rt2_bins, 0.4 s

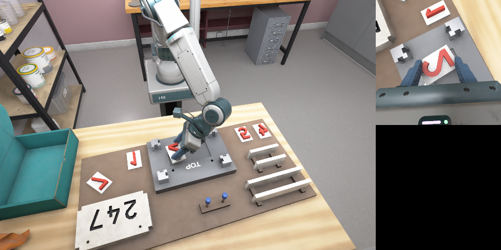R 546 -52 104, -11 -54 -83, -96 27 -5, 62. Base. Camera 953 -95 702, -64 13 -76, 20 98 0

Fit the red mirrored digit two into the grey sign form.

0 123 129 110 128 127 108 135 128 128 128
